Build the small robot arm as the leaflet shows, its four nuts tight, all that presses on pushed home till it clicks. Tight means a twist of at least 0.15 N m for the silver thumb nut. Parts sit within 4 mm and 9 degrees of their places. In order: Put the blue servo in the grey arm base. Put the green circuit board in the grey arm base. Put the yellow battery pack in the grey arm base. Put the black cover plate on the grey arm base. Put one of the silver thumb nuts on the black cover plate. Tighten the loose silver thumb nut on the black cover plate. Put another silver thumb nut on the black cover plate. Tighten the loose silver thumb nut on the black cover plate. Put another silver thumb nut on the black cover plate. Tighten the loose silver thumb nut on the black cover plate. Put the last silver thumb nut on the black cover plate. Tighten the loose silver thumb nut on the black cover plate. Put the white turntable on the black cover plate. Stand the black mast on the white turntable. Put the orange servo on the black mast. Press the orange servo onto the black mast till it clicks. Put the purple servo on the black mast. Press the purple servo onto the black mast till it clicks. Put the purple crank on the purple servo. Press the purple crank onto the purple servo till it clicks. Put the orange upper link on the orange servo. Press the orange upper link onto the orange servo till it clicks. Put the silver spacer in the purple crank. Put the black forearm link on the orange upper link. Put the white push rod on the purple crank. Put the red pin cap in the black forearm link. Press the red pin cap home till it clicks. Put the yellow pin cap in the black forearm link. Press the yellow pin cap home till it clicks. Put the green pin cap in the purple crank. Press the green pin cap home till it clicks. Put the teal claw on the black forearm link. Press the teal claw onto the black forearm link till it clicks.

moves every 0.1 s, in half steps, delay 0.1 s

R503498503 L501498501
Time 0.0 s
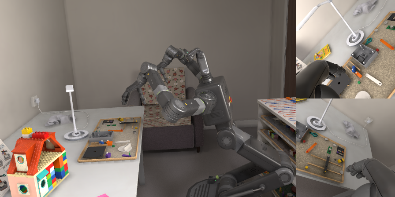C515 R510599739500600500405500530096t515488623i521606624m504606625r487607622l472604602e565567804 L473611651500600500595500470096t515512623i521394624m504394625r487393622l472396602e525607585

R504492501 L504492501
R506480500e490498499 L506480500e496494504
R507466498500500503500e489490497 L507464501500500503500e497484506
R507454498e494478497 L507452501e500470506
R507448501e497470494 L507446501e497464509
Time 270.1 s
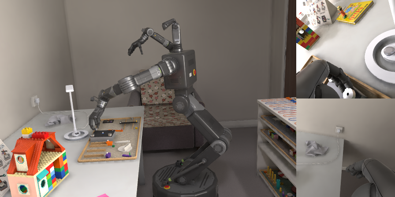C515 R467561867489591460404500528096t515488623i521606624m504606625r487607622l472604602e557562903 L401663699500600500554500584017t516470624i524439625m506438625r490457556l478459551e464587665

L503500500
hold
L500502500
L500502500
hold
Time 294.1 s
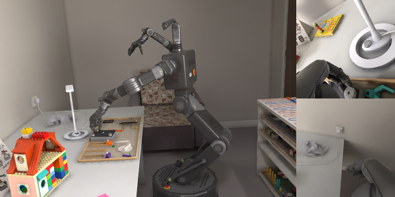C515 R467561867489591460404500528096t515488623i521606624m504606625r487607622l472604602e557562903 L403666700502600499586498551018t515470625i525436626m506438626r490460566l479461560e472587658

L503498503503588500500t501486496m500505498r500500497l501500497
L503498503503584500500t501488496i498512496r500500497
L506498503503576500500r500500497l501500498
L504498501503564500500r500500497l500500498
L503496500501556501500
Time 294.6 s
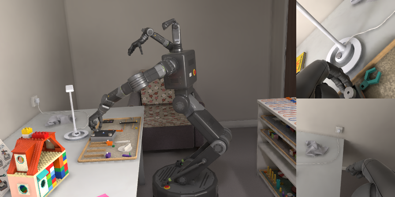C515 R467561867489591460404500528096t515488623i521606624m504606625r487607622l472604602e557562903 L403666700501600499598498478017t514469624i524436626m506438625r490460561l479460555e481581651

L503496500501552501500r500499497l500500498
L503498500500550500500
L503498500500550500500
L503496500501550499500r499499499l500499499
L503496500501556499500
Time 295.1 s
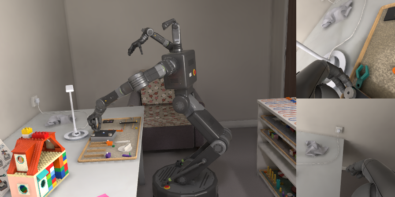C515 R467561867489591460404500528096t515488623i521606624m504606625r487607622l472604602e557562903 L403666701500600498577499436017t514469624i524436626m506438625r491459558l479460553e481581651

L503496500501564499500
L504496501501566499500t502488497r500499499l500499499
L504496501503542500500
hold
hold
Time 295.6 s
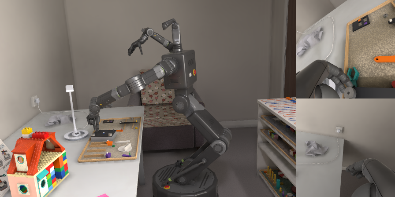C515 R467561867489591460404500528096t515488623i521606624m504606625r487607622l472604602e557562903 L403666701499600500538500408017t514469624i524436626m506438625r490458556l478459551e476586655

Li498511497r500499499
L504496498500500497500t501494499i499505499m500502499r500499500
L504496498498500496500t500501500i500499500m500499500r500501500
L506496500r500501500
L506498503500494497500t500502500i500499500m500499500
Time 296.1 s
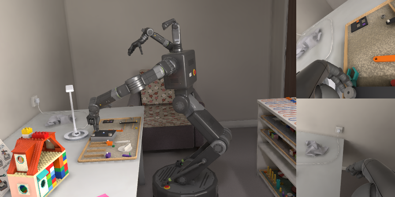C515 R467561867489591460404500528096t515488623i521606624m504606625r487607622l472604602e557562903 L403666700500600499537499407019t514470625i524434627m506436626r490458556l478458551e476586655

L506498503501468499500t500502500i500499500m500499500
L506498500500440500500t500504500i500497500m500497500
L504498498500434500500t501508500i500493499m500492499r500501504l500501501
L501496501500442500500t501506500i499495499m500492499l501502505
L500496503501448501500m500495500r500501507l500501504
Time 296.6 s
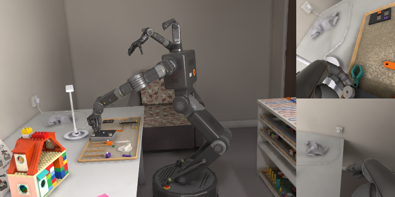C515 R467560867489591460404500528096t515488623i521606624m504606625r487607622l472604602e557562903 L404666700501600500569499427032t515476625i524429626m506430625r490459558l478459552e480583652

L502496504501448501500i499500500m500499500l500501503
L501498501501448499500i500501500m500501500r500500504l500500502
L501498501501450499500m500502500
L500498500500448500500r500500502l500500502
L500498500500440500500
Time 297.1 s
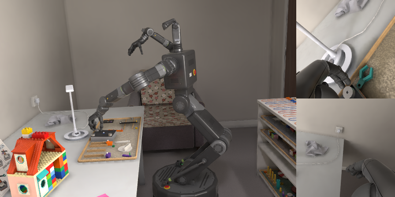C515 R467561867489591460404500528096t515488623i521606624m504606625r487607622l472604602e557562903 L404666701501600501593499464035t515478625i524428626m506428625r490460565l478460557e482581650

L499498501500430500500l500500502
L499498501500420503500
L499498501500414503500l501500501e467518523
L500498503500412500500
L499496501500412500500
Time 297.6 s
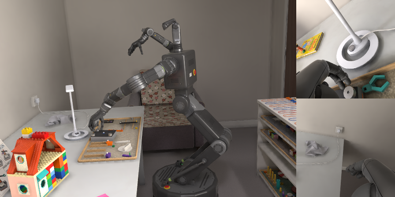C515 R467561867489591460404500528096t515488623i521606624m504606625r487607622l472604602e557562903 L404666701499600502596500529034t515478625i524429626m506429625r490460566l479460559e478584653

L501498501500410497500
L503500500500410497500
L503500500499430499500
L503500500499464499500
Lt500495500i500506500m500505500
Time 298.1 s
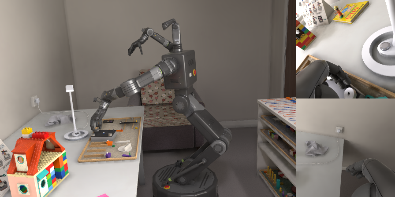C515 R467561867489591460404500528096t515488623i521606624m504606625r487607622l472604602e557562903 L403666701498600502557500582034t515478625i524429626m506429625r490460566l479460559e467592663

hold
L500498500500502500500t500495500i500506500m500505500
Lt500495500i500506500m500505500
L500498500500520500500t500495500i500506500m500505500
L501498499500552500500t500500499i500506500m500505500
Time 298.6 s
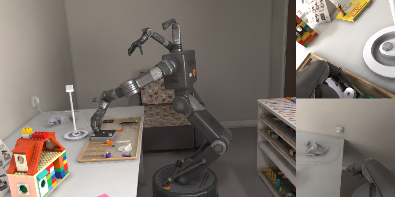C515 R467561867489591460404500528096t515488623i521606624m504606625r487607622l472604602e557562903 L403666701499600502555499584021t515472625i524437626m506436625r490460566l479460559e466592664

L503498500500578500500t500501499i500501499m500505500
L503498500500588500500t500494499i499504499m500501500
L504498501500590500500t501488498i499506498m500501499r500500498l500500499
L503498503500590500500t501484496i498509497m500503497r500500497l500500497
L503498503501586501500t501486496i498511496m500504497
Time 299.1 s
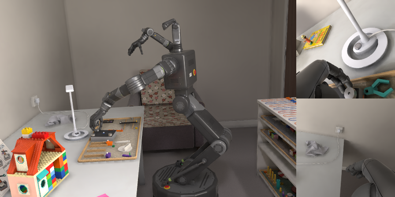C515 R467560867489591460404500528096t515488623i521606624m504606625r487607622l472604602e556562903 L403666700500600501596499530017t515470624i524437626m506439625r490460565l479460559e476586655

L503498503501584501500m500505498r500500497l501500498
L503498503500576500500t501488497r500500497l501499498
L503496503500566500500l501499498
L503496503501556501500r500500497l500500498
L504496501501552501500t502489497l500500498
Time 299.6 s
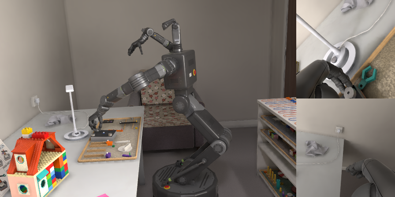C515 R467561867489591460404500528096t515488623i521606624m504606625r487607622l472604602e557562903 L403666701501600500595499469017t514469624i524436626m506439625r491460561l479460555e481581650

L503498500500550500500r500499497l500500498
L503498500500550500500
L503496500500550500500l500499498
L503498500499554499500r499499499
L503498500500566497500e474512519
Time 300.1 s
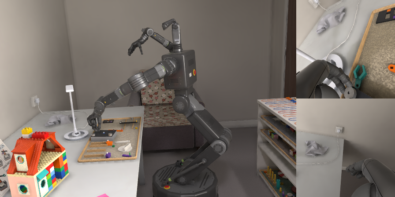C515 R467561867489591460404500528096t515488623i521606624m504606625r487607622l472604602e557562903 L403666701500600500569499428017t515469624i524436626m506439625r491459557l479459552e480582651

L504496501501572499500
L504496501503550500500i498512497r500499499
hold
L506496500500504500500
hold
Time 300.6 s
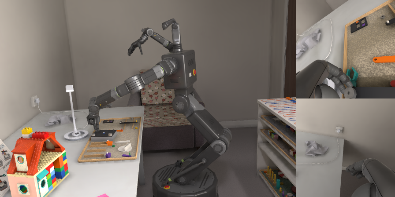C515 R467561867489591460404500528096t515488623i521606624m504606625r487607622l472604602e557562903 L403666701500600500537500407017t515469624i524436626m506439625r490458556l478459551e475585655

L504496498
L503496500500500500500
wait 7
Lt502492498i499509497m500503498r500499500
L504496498t500498499i500502499m500501499r500499500
L506498500t500501500i500499500m500499500r500501500
L507498501499494499500t500501500i499499500m500499500r500501500
L506498500499468499500t500502500i499499500m500498500
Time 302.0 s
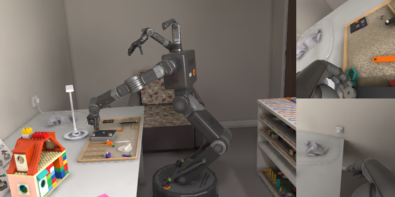C515 R467561867489591460404500528096t515488623i521606624m504606625r487607622l472604602e557562903 L403666701500600500537500407019t514471624i525435626m506438625r490458556l478459551e475585655

L506498500499440499500t500502500i500498500m500498500
L506498500500432500500t500506500i500493499m500494500r500500502l500501501
L503496500501440501500t500506500i500492499m500492500r500500504l500501503
L501496501501446501500i500495499m500492499r500501503l500501503
L500498503500450500500t501502500i500499500m500497500r500501506l501501506
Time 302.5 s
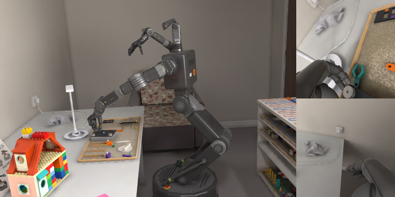C515 R467561867489591460404500528096t515488623i521606624m504606625r487607622l472604602e557562903 L404666700501600499572499430032t514476624i524428626m506431625r490458558l478460552e480581651

L500498503500450500500i500502500m500501500
L500498503500450500500r500500504l500501504
L501498501500448500500l500500502
L501498501500440500500r500500502
L499496501500428500500
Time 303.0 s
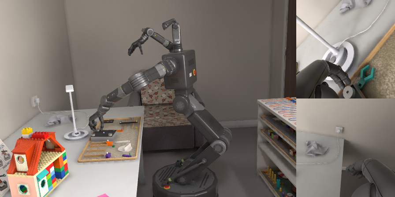C515 R467561867489591460404500528096t515488623i521606624m504606625r487607622l472604602e557562903 L404666701501600500596499473034t515478624i524428625m506429625r490459565l479461559e481581650

L499498501499420501500
L497498500499414501500
L500498500500412500500e458524532
L501498501500410500500
L501498501499410499500
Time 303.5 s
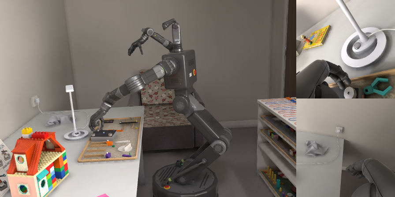C515 R467561867489591460404500528096t515488623i521606624m504606625r487607622l472604602e557562903 L404666701500600501590499543034t515478624i524428625m506429625r490459566l479461559e475585655

L501500501499410499500
L501500501499430499500
L501498501499464499500
L501498499t500496500i500505500m500505500
hold
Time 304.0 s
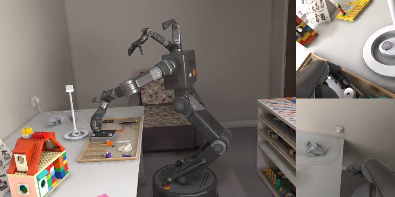C515 R467561867489591460404500528096t515488623i521606624m504606625r487607622l472604602e556562903 L404666701500600500553500584034t515478624i524429625m506429625r490459566l479461559e466592665

Lt500496500i500506500m500505500
Lt500496500i500506500m500505500
L501498501500520500500t500496500i500506500m500505500
L501498501500554500500t500499500i500506500m500505500
L503498497500578500500t500502500i499501500m500505500
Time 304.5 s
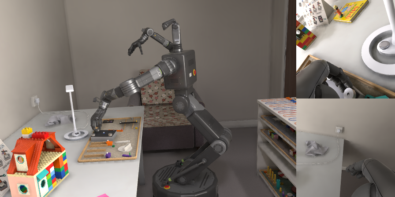C515 R467561867489591460404500528096t515488623i521606624m504606625r487607622l472604602e557562903 L404666701500600500561500579020t515472624i524437626m506437625r490459566l479461559e466592664

L504498498500588500500t500497499i499503499m500501499
L504498501501590499500t500491498i499505498m500501499r500500498l500500499
L503498503503590500500t501487497i499508497m500503498r500500497l500500497
L503498503503588500500t500488497i499509497m500505498l501500497
L503498503501586501500i498510497r500500497
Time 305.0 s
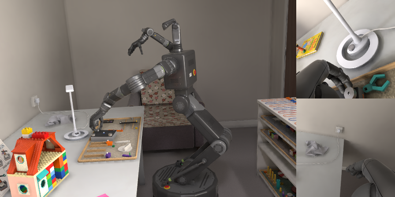C515 R467561867489591460404500528096t515488623i521606624m504606625r487607622l472604602e557562903 L404666701501600500599499515017t516470624i524437626m506439625r490459564l479461557e477584654

L503498503501578501500r500500497l501499498
L504498501501566501500l500500498
L504496501501556499500r499500497l500500498
L503498500501552499500l500500498
L503498500500550500500r500499497l500499498
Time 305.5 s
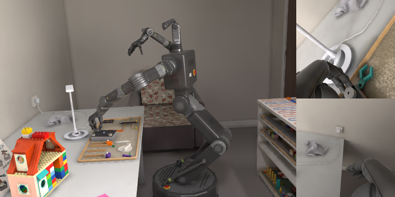C515 R467561867489591460404500528096t515488623i521606624m504606625r487607622l472604602e557562903 L404666701501600499590499456017t515470624i524436626m506439625r490460560l479460554e481581650

L503498500501550501500
L503498500500550500500
L503498500500556500500t501490498r500499498l500499499e485504510
L503498500501566499500
L503496500501570499500
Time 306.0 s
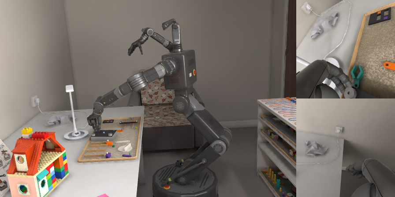C515 R467561867489591460404500528096t515488623i521606624m504606625r487607622l472604602e557562903 L403666701500600499560499420017t515470624i524436626m506439625r490458557l478459552e479582652

L504496501501548499500r499499499l500500499
hold
hold
L504496498
hold
L503496500500500500500
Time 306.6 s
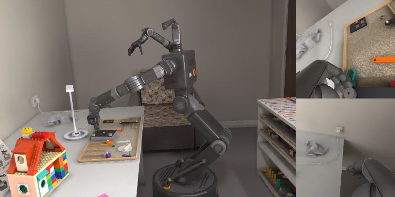C515 R467561867489591460404500528096t515488623i521606624m504606625r487607622l472604602e557562903 L403666701500600499536499407017t515470624i524437626m506439625r490457556l478459551e475585655

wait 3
Lt501494498i499506498m500503498
L504498498t500499500i500501500m500501500
L506498497500498500500t500501500i500499500m500499500
L507498498500494500500t500502500i500499500m500498500
L506498500500470500500t500502500i500499500m500498500
L506500500500444500500t500503500i500498500m500498500
L503498500500434500500t500507500i499493499m500492500r500501502l500501502
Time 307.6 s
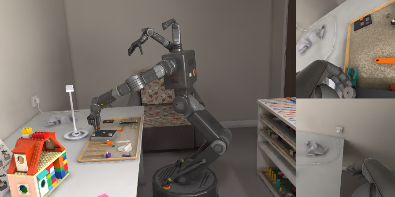C515 R467561867489591460404500528096t515488623i521606624m504606625r487607622l472604602e557562903 L404666701500600499549499413023t515472624i524434626m506436625r490457556l478459551e477584654

L501498501500440500500t500505500i499493499m500492500r500501503l500501503
L501498501501448501500i500496499r500502507l501503504
L503496503501452501500i501500500m500499500l501501505
L501496501500452500500i500501500r500500503
L500498503500450500500i500501500r500500502l500499503
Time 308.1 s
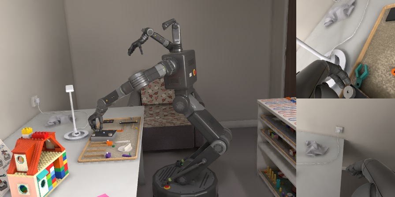C515 R467561867489591460404500528096t515488623i521606624m504606625r487607622l472604602e557562903 L404666701500600500584500446035t515478624i524428625m506428625r490460562l478461556e481580650

L500500503500450500500r500500502l500500502
L500498503500444500500
L499498501500432500500r500500502l501500501
L500498500499422501500l501500501
L500496500499416501500
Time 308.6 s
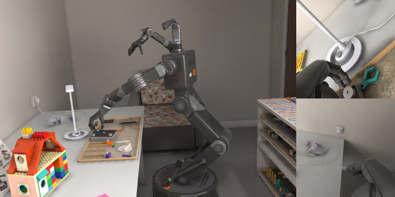C515 R467560867489591460404500528096t515488623i521606624m504606625r487607622l472604602e557562903 L404666701501600500599499488035t515478624i524428625m506428625r490460565l478461559e480581651

L500498500499412501500e458524532
L499498501500410500500
L499498501499410499500
L501500501499410499500
L503500500499420499500
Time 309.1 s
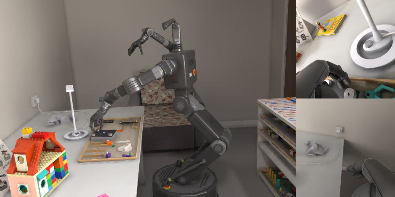C515 R467561867489591460404500528096t515488623i521606624m504606625r487607622l472604602e557562903 L404666701500600500575500566035t515478624i524428625m506428625r490460566l479461560e471588659

L503500500499452499500
Lt500497500i500504500m500504500
Lt500495500i500505500m500505500
Li500505500m500505500
L501498501500502500500t500496500i500505500m500505500
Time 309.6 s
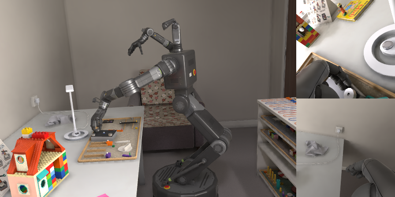C515 R467561867489591460404500528096t515488623i521606624m504606625r487607622l472604602e557562903 L404666701500600499553501585027t515474624i524432625m506432625r490460566l479461560e465592665

L501498501500512500500t500496500i500505500m500505500
L501498499500542500500t500501500i500505500m500505500
L501498499500572500500i500505500m500505500
L503498497500588500500i500505500m500505500
L503498500501590499500t500499500i499501500m500501500
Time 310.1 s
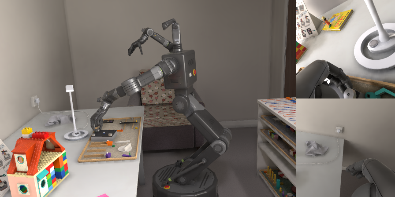C515 R467561867489591460404500528096t515488623i521606624m504606625r487607622l472604602e557562903 L404666701500600499579501562021t515474624i524438626m506440626r490460566l479461560e469590661

L503498503501590499500t500493499i499503499m500501499l500500499
L504498504503590500500t500489498i498506498m500503498r500500497l500500497
L503498503503586500500t500487497i499509497m500505497
L503498503503580500500r500500497l501500497
L503496503501570501500t501490497m500505498r500500497l501499498
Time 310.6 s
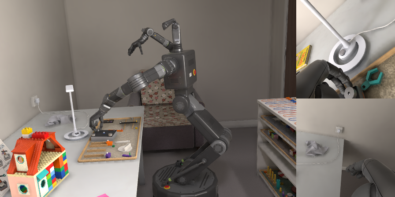C515 R467561867489591460404500528096t515488623i521606624m504606625r487607622l472604602e557562903 L404666701501600499600499497017t515471624i524437626m506441625r490460563l479461557e480582652

L504496501501558501500l501499498
L504496501501552501500i498510497r500500497l500500498
L503496500501550501500l500500498
L503496500500548500500r500499497l500500498
L501498501500548500500
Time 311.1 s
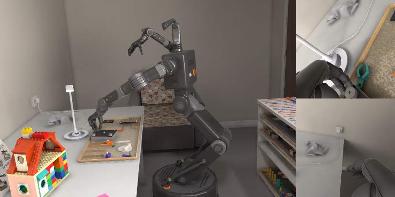C515 R467561867489591460404500528096t515488623i521606624m504606625r487607622l472604602e557562903 L404666701500600499583500444016t516470624i524436626m506442624r490460559l479460553e481581650

L503498503501550499500i498510497m500502499r500499498l500499498
L504498501501558499500e479508513
L501498501500500500500t499492498r500499499
Lt501492498l500499499
Lt501491497i499511497m500502499r500499499
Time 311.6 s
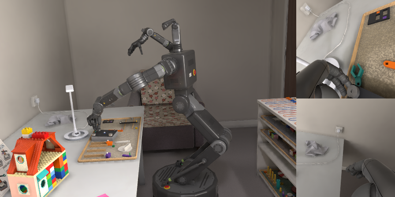C515 R467561867489591460404500528096t515488623i521606624m504606625r487607622l472604602e557562903 L403666701500600499568499426012t514467623i523436626m506445623r490458557l478459551e479582652

Lr499499499
Lt503491498
Lm500501500
Lt501496499i500505499
Lt500500499i500499500m500499500r501500500
L506496503501498499500t500501500i500499500m500498500
L509496508t500501500i499498500m500497500
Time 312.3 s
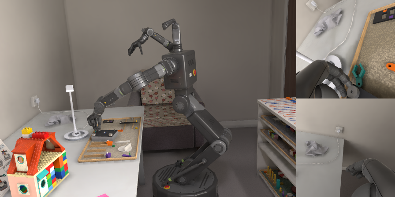C515 R467561867489591460404500528096t515488623i521606624m504606625r487607622l472604602e556562903 L403666701500600499570500428011t513467623i524436627m506447622r490457556l478458551e480581651

L509498508500488500500t501502500i500498500m500497500
L506498506500470500500t501503500i500497500m500496501
L504498504500456500500t503509500i500493499m500485501r499501502l500501501
L504496504500452500500t503511501i500495499m500483502r500502506l501502505
L500496503500456503500t502507501m500486502r500502506l500502504
